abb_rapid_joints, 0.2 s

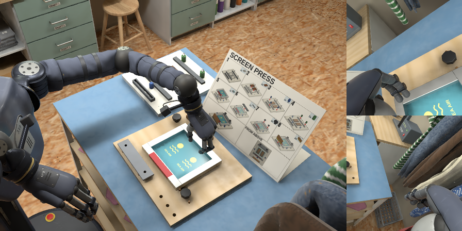R joints 121 59 -67 132 -80 105 -106, 362 -201 1199, 0 0 -100, 100 0 0, 96, tips 15 -12 123, 21 106 124, 4 106 125, -13 107 122, -28 104 102. L joints 80 41 -69 84 79 -74 3, 623 194 979, -11 9 -99, -79 59 15, 40, tips 15 -20 124, 23 -74 125, 6 -74 125, -10 -40 66, -21 -39 59. Torso joints 661. Base. Camera 659 -585 1933, -10 68 -72, 99 15 0
T_ROB_R: MoveAbsJ [121.2,58.5,-67.3,131.7,-80.2,105.2,-106.1], vmax, fine, tool0;
T_ROB_R: g_MoveTo 96.0;
T_ROB_R: Set_thumb [14.9,-12.1,123.1];
T_ROB_R: Set_index [21.1,105.7,124.2];
T_ROB_R: Set_middle [4.0,106.3,125.3];
T_ROB_R: Set_ring [-12.5,106.7,121.6];
T_ROB_R: Set_little [-28.1,104.4,102.2];
T_ROB_L: MoveAbsJ [79.6,41.4,-69.2,84.0,78.7,-74.4,3.2], vmax, fine, tool0;
T_ROB_L: g_MoveTo 39.8;
T_ROB_L: Set_thumb [15.1,-19.5,124.0];
T_ROB_L: Set_index [23.5,-74.3,124.7];
T_ROB_L: Set_middle [6.0,-74.3,125.0];
T_ROB_L: Set_ring [-9.6,-40.4,65.7];
T_ROB_L: Set_little [-20.9,-38.7,59.3];
Set_torso [660.8];
Set_base [0.0,0.0,0.0];

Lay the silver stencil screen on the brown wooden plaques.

T_ROB_R: MoveAbsJ [121.3,58.5,-67.3,131.7,-80.2,105.2,-106.0], vmax, fine, tool0;
T_ROB_R: Set_thumb [14.9,-12.0,123.1];
T_ROB_L: MoveAbsJ [77.3,35.9,-70.2,78.3,78.2,-71.9,-2.5], vmax, fine, tool0;
T_ROB_L: g_MoveTo 39.7;
T_ROB_L: Set_thumb [15.2,-19.3,124.0];
T_ROB_L: Set_middle [5.9,-73.6,124.9];
T_ROB_L: Set_ring [-9.7,-40.6,65.3];
T_ROB_L: Set_little [-20.7,-38.6,59.2];
